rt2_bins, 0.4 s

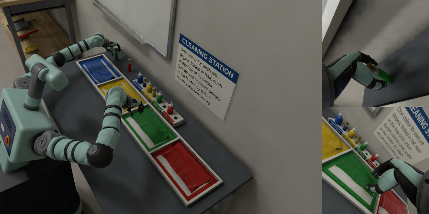R 568 -252 158, 7 0 -100, 100 -1 7, 27, tips 13 19 104, 18 59 105, 3 59 105. L 832 436 56, 22 5 -97, -94 -24 -22, 50, tips 12 -8 105, 18 -71 105, 3 -71 105. Base. Camera 79 -1031 1066, 47 56 -68, 81 -59 7

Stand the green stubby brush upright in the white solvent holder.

0 128 128 128 128 128 128 170 128 128 128 128 128 128 128 128 128 128 128 127 128 128 128 96 128 128 128 128 128 128 128 128 128 128 128 128
